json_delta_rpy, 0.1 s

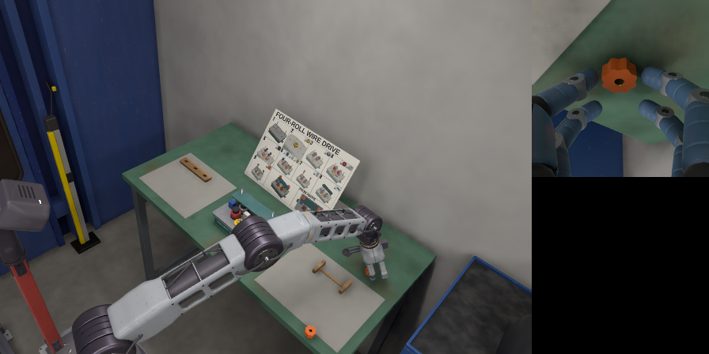R 1091 -298 27, 28 -24 -93, 65 76 0, 39, tips 19 -28 147, 18 28 147, -18 27 146, -18 -28 147. Base. Camera 132 -569 1156, 59 48 -65, 69 -72 9

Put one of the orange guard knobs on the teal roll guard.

{"arm": {"grip": 0.22, "thumb": {"thumb_x": 0.0, "thumb_y": 4.0, "thumb_z": 0.0}, "index": {"index_x": 0.0, "index_y": -4.0, "index_z": 0.0}, "middle": {"middle_x": 0.0, "middle_y": -3.0, "middle_z": 0.0}, "ring": {"ring_x": 0.0, "ring_y": 3.0, "ring_z": 0.0}}}
